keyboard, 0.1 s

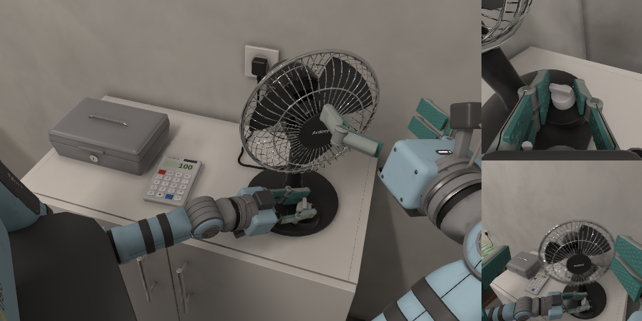R 163 316 433, -27 7 96, 95 20 25, 120. L 133 683 610, 85 32 42, 36 22 -90, 32. Camera 743, 0 68 74, 100 -1 0

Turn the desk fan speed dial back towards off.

L> x3
